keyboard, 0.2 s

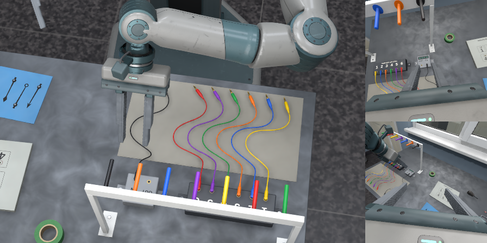R -373 1003 746, 27 65 -71, -94 2 -33, 128. L -121 1136 572, -9 86 -50, -98 0 18, 40. Camera 1298, -2 88 47, 100 2 0

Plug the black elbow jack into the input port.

esc
